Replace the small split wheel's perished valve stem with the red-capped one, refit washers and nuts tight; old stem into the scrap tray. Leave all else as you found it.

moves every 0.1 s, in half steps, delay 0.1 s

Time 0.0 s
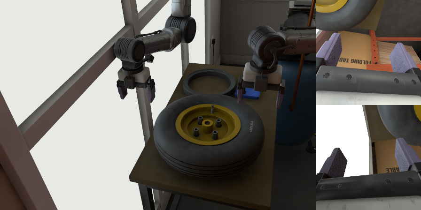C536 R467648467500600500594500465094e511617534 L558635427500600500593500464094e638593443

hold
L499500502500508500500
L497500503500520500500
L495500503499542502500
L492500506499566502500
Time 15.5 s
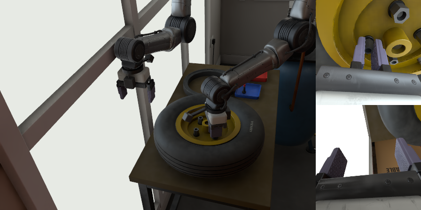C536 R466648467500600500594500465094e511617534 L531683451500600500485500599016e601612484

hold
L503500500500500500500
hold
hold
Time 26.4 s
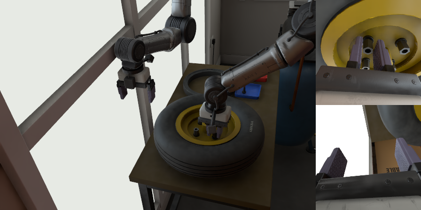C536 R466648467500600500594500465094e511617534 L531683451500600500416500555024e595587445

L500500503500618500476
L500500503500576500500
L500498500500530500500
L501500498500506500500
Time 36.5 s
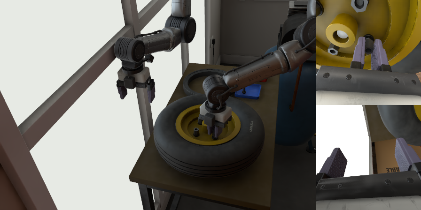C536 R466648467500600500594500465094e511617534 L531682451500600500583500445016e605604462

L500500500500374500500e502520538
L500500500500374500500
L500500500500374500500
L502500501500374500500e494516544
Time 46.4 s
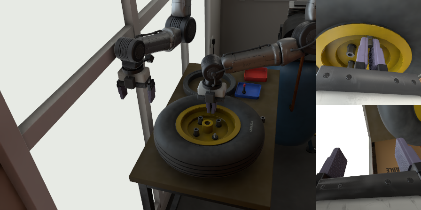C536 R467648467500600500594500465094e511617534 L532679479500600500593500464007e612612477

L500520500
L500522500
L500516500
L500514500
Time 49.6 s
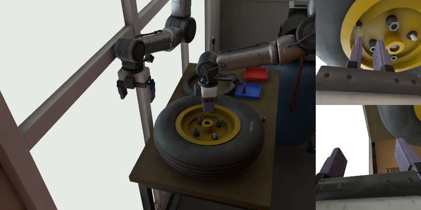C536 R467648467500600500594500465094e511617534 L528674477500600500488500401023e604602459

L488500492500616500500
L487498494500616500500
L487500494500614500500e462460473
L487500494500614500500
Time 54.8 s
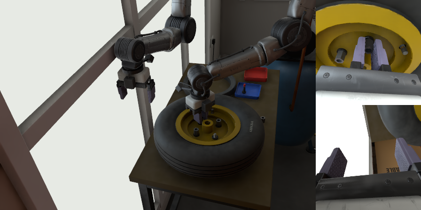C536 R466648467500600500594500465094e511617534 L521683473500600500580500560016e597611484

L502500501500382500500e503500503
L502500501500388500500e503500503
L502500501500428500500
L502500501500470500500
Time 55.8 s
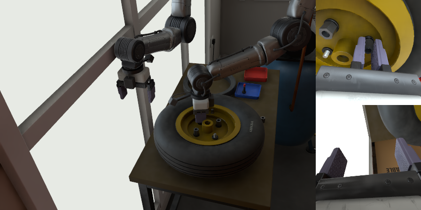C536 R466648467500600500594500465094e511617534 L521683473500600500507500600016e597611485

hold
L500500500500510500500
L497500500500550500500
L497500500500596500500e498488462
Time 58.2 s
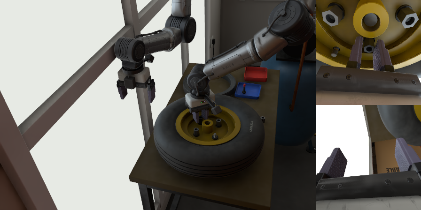C536 R467648467500600500594500465094e511617534 L521683474500600500401500485024e584589455

L501500498500624500500
L501500498500620500500e494492495
L500500497500620500500
L498500496500620500500e500500500
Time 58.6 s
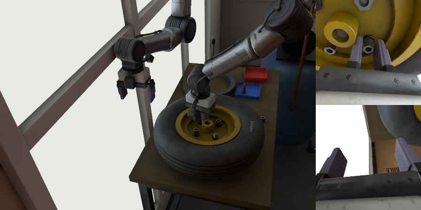C536 R467649467500600500594500465094e511617534 L521684473500600500425500566024e581585453

L497498497500622500500
L502500501500622500476
L500500500500586500500
L500500500500538500500
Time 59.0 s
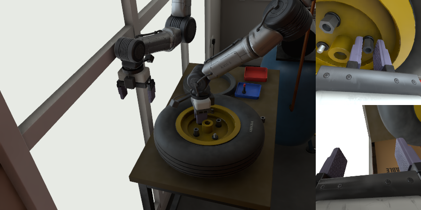C536 R467648467500600500594500465094e511617534 L521683473500600500500500600024e579583453

hold
hold
hold
L502500501500496500500
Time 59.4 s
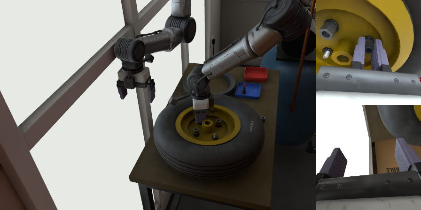C536 R466648467500600500594500465094e511617534 L521683473500600500508500600016e579583453

L500500503500460500500e520520504
L500500503500414500500e539540512
L502500501500384500500
L502500501500374500500
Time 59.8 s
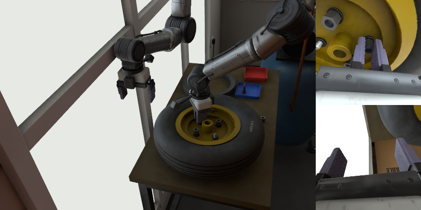C536 R466648467500600500594500465094e511617534 L521683473500600500480500598016e582586454

L502500501500374500500
L502500501500374500500
L502500501500374500500
L502500501500372500500
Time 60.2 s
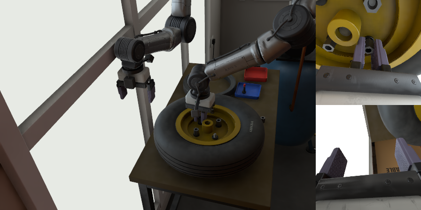C536 R466648467500600500594500465094e511617534 L521683473500600500407500537016e588593457

L502500501500372500500
L502500501502374501500
L502500501502374501500
L502500501500374500500
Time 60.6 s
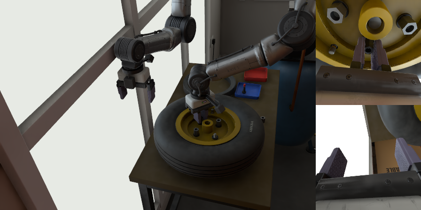C536 R466648467500600500594500465094e511617534 L521683473500600500413500451016e592598462

L502500501500372500500e516524527
L502500501502374501500
L502500501502374501500
L502500501500374500500
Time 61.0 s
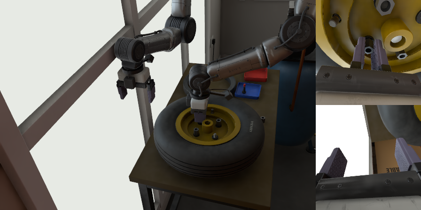C536 R466648467500600500594500465094e511618534 L521683473500600500483500401016e595603468

L502500501500372500500
L502500501500374500500e509518539
L502500501500376500500
L503500500500378500500e504514535
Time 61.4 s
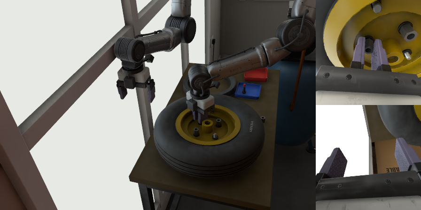C536 R466648467500600500594500465094e511617534 L521683473500600500566500425016e597608476

L502500501500378500500
L502500501500380500500e501510535
L502500501500380500500e502506523
L503500500500380500500e502502507
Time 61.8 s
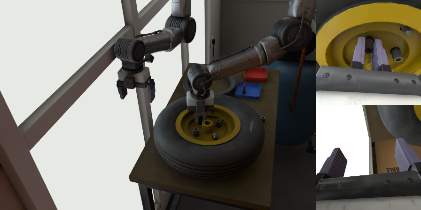C536 R466648467500600500594500465094e511617534 L521683473500600500600500500016e598610484

L502500501500380500500e502502504
L502500501500382500500e500500503
L502500501500382500500e500502503
L502500501500380500500e500500503
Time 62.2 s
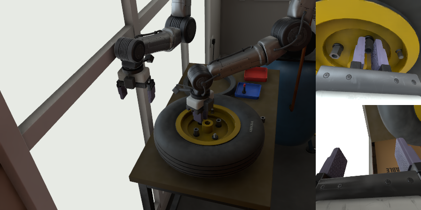C536 R466648467500600500594500465094e511617534 L521683473500600500566500575016e598611485

L502500501500398500500e501500496
L502500501500442500500
hold
hold
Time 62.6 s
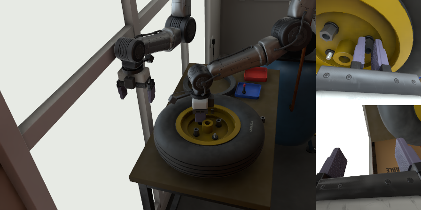C536 R466648467500600500594500465094e511617534 L521683473500600500514500599016e598611485

hold
L503500500500500500510
L503500500500500500508
hold
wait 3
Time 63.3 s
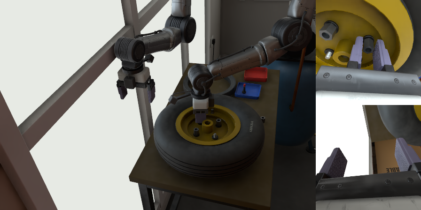C536 R467648467500600500594500465094e511617534 L521683473500600500514500599026e598611485

L498500499500508500500
L497500500500550500500
L496500502500596500500e495486459
L496500502500622500500
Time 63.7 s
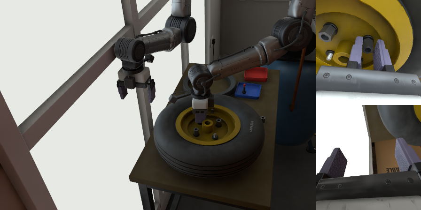C536 R467648467500600500594500465094e511617534 L521683473500600500527500596024e598610484

L499500502500626500500
L502500504500626500500e496482455
L503500503500626500500
L504500498500626500500
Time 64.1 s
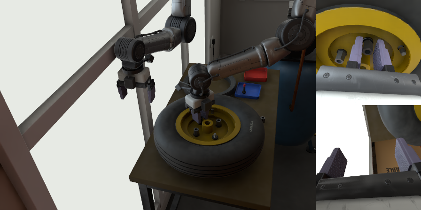C536 R466648467500600500594500465094e511617534 L521683474500600500591500541024e597607474

L501498498501626498500e490476460
L501498498501626498500
L498498496500626500500
L500500497502626501500e482472466
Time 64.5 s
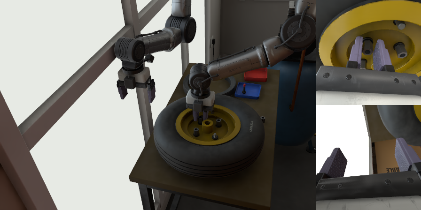C536 R467649467500600500594500465094e511617534 L521683473500600500593500464024e595602466

L497500500502626501500
L497500497500626500500
L497500500500626500500
L497500500500626500500e474472478
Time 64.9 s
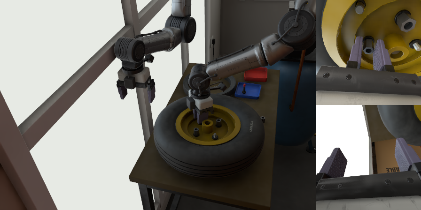C536 R466648467500600500594500465094e511617534 L521683473500600500520500402024e591597460

L497500503500626500500
L497498503500626500500
L502500504500626500500
L502500501500626500500e478474486
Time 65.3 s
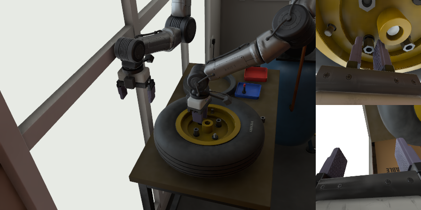C536 R466648467500600500594500465094e511617534 L521683473500600500436500423024e587592456

L502500501500626500500
L501498498500628500500
L504500498500626500500e481476489
L503500500500624500500e488484492
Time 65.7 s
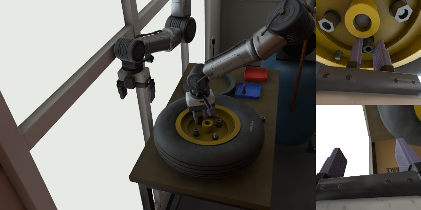C536 R466648467500600500594500465094e511617534 L521683473500600500400500503024e583587454

L500500497500622500500
L500500497500620500500e500498500
L498498496499620502500
L498500499500622500500
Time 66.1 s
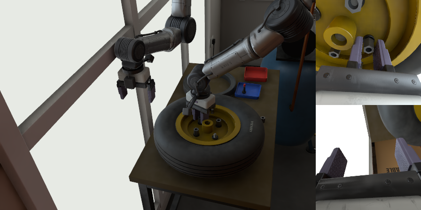C536 R467648467500600500594500465094e511617534 L521683473500600500438500578024e580584453

L498500499500622500476
L499500502500586500500
L502500501500538500500
hold
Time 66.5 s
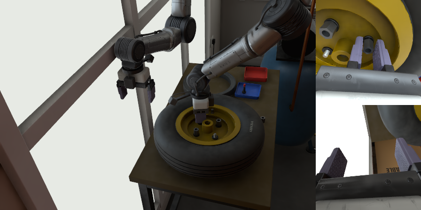C536 R466648467500600500594500465094e511617534 L521683473500600500511500599018e578582452

L502500501500496500500
L502500501502460501500e521522503
L502500501502412501500
L502500501500382500500
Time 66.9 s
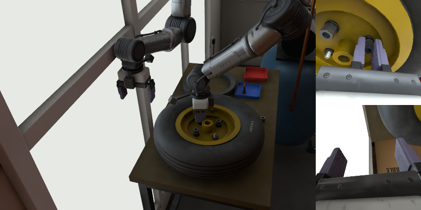C536 R466648467500600500594500465094e511617534 L521683473500600500505500600016e579583452

L502500501501372498500
L502500501502372501500
L502500501500372500500
L502500501501372498500
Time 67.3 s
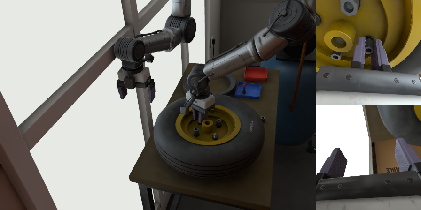C536 R466648467500600500594500465094e511617534 L521683473500600500428500569016e585589454

L502500501502372501500
L502500501500372500500e521524515
L502500501502370501500
L502500501502372501500
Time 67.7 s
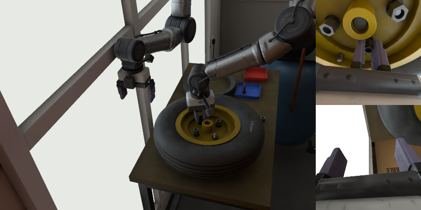C536 R466648467500600500594500465094e511617534 L521683473500600499401500487016e589594458

L502500501500374500500
L502500501502372501500
L502500501502372501500e518524528
L502500501500372500500
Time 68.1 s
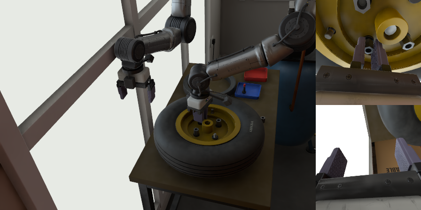C536 R466648467500600500594500465094e511617534 L521683473500600500449500414016e594600463

L502500501502372501500
L502500501502372501500
L502500501500374500500e511522536
L502500501500374500500
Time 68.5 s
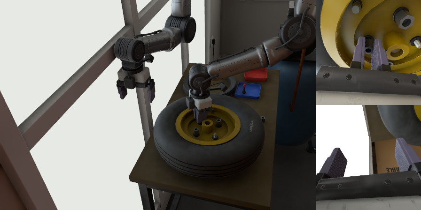C536 R466648467500600500594500465094e511617534 L521683473500600500536500407016e596605470

L502500501500374500500
L502500501500374500500
L503500500500376500500e503512534
L503500500500380500500
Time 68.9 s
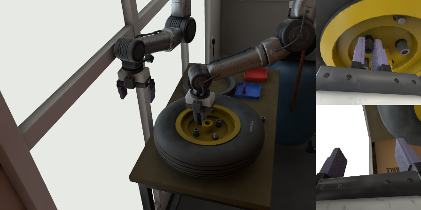C536 R466648467500600500594500465094e511617534 L521683473500600500595500469016e598609479

L503500500500380500500e500510534
L503500500500378500500e500506518
L503500500500380500500e502502501
L503500500500380500500e502502501
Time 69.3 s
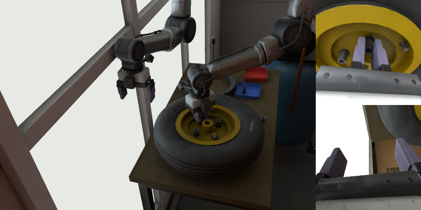C536 R466648467500600500594500465094e511617534 L521683473500600500585500552016e598611485

L503500500500380500500e502502504
L503500500500402500500e500502506
L503500500500446500500
hold
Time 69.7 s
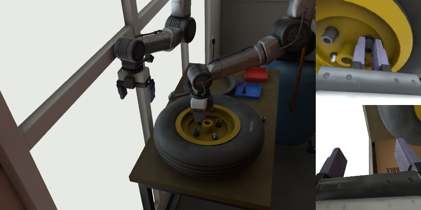C536 R466648467500600500594500465094e511617534 L521683473500600500522500598016e598611485

hold
hold
L503500500500500500510
L503500500500500500508
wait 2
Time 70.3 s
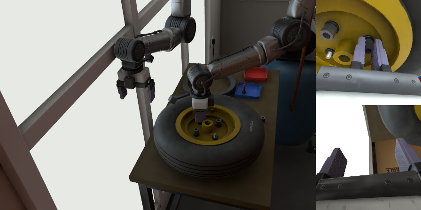C536 R466648467500600500594500465094e511617534 L521683473500600500514500599016e598611486

L500500500
hold
L498500499500510500500
L497500500500550500500
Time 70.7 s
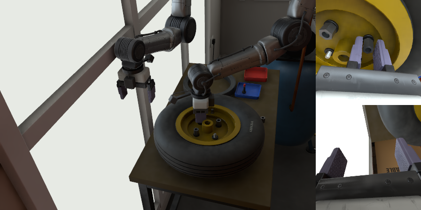C536 R467648467500600500594500465094e511617534 L521683473500600500514500599024e598611486

L496500502500596500500e498488462
L497500503500622500500
L500500503500626500500
L502500504500626500500e498482453
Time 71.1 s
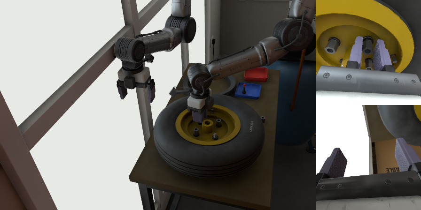C536 R466648467500600500594500465094e511617534 L521683473500600500565500576024e597609480

L502500501500626500500
L503500497500626500500
L503498497500626500500e492476457
L501498498501626498500
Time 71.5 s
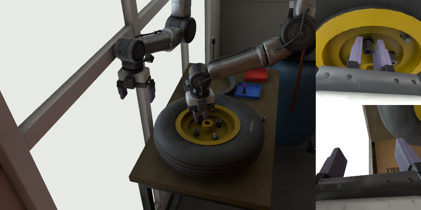C536 R466648467500600500594500465094e511617534 L521683473500600499600500497024e597605471

L500498497501626498500
L497500497502626501500e483474464
L498500499502626501500
L497500497500626500500
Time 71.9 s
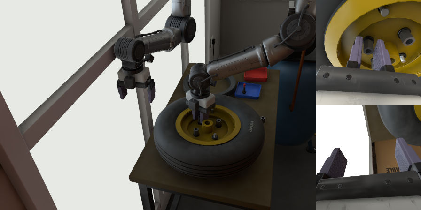C536 R466648467500600500594500465094e511617534 L521683473500600500560500420024e594600463

L496500502500626500500
L497500503500626500500e475472476
L499500502500626500500
L499498502500626500500
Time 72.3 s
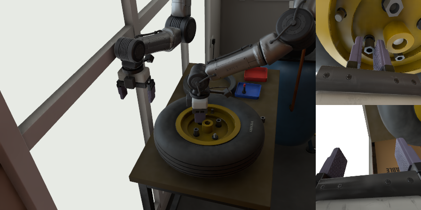C536 R467648467500600500594500465094e511617534 L521683473500600500475500403024e590595458

L500498503500626500500
L503500503500626500500e477472483
L503500503500626500500
L503500500500626500500
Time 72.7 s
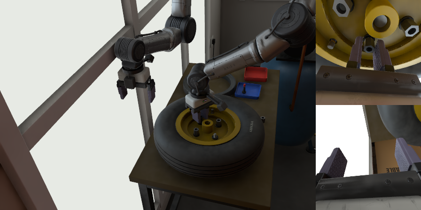C536 R467648467500600500594500465094e511617534 L521683473500600500409500459024e585590455

L504500498500626500500
L503500497500624500500
L498498496500622500500e490486497
L497500497500620500500
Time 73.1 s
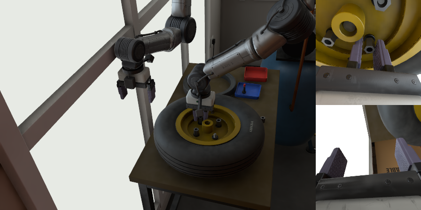C536 R467648467500600500594500465094e511617534 L522683473500600500411500545024e582585452

L498500499500620500500e497498500
L498500499500622500500
L500500500500622500476
L500500500500586500500
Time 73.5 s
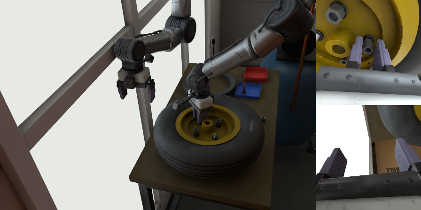C536 R467649467500600500594500465094e511617534 L521683473500600500476500597024e580584452

L500500500500538500500
hold
hold
hold
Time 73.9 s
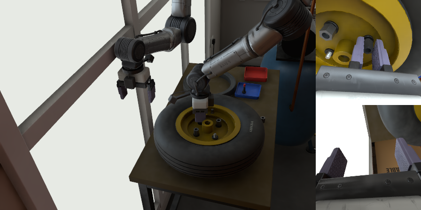C536 R467648467500600500594500465094e511617534 L521683473500600500514500599017e579582452

L502500501500498500500
L500500503500460500500e522520505
L502500501500412500500
L502500501502380501500
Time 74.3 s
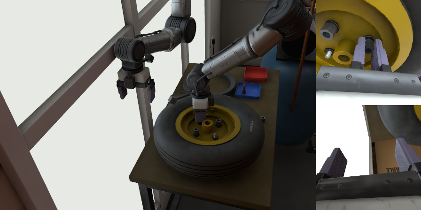C536 R466648467500600500594500465094e511617534 L521683473500600500505500600016e580584452

L502500501500374500500
L502500501500372500500
L502500501500372500500
L502500501500372500500
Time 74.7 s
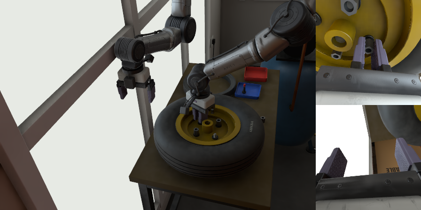C536 R466648467500600500594500465094e511617534 L521683473500600500428500569016e586590455

L502500501500372500500e521524515
L502500501500372500500
L502500501500372500500
L502500501500372500500
